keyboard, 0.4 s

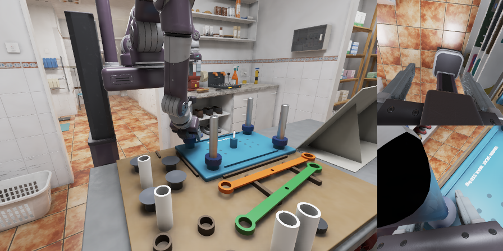R 3 270 655, 20 73 66, 95 0 -30, 56. L 36 55 1195, 0 100 0, 43 0 -90, 94. Base. Camera 1192, -1 32 95, 100 2 0

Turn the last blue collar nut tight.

R> a12 s18 x1 L> d1
